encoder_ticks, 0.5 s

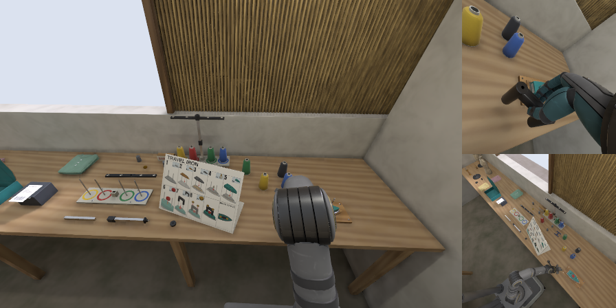R joints -27 30 -40 113 -15 14 53, 516 -111 938, -1 0 -100, 74 -68 0, 15, tips 12 26 104, 16 54 105, 3 54 105. Torso joints 584. Base. Camera 27 163 1575, 80 3 -59, 4 -100 0
1741,2391,1597,3335,1876,2202,2647,15,12,26,104,16,54,105,3,54,105,584,0,0,2048

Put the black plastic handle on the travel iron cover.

2484,2529,2212,2900,2154,2372,1724,0,14,51,93,16,37,98,4,46,101,584,0,0,2048
